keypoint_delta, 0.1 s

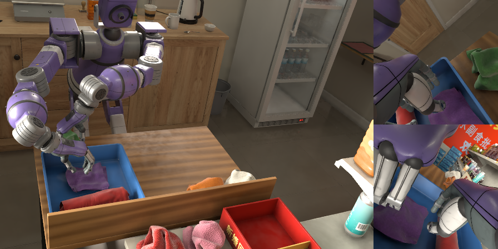R -223 821 991, 20 98 8, 90 -21 38, 21, tips 15 29 124, 21 64 125, 4 65 125, -13 65 121. L -264 801 1083, 22 97 0, 91 -21 37, 33, tips 15 -23 124, 21 -71 125, 4 -71 125, -13 -71 121. Base. Camera 927, 8 52 85, 99 -16 0

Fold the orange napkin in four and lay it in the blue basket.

R502496500494500497503499500t500498500i500502500m500501500r500502500 L508495503494503499502500501t500501500i500500500m500500500r500500500 B500500500
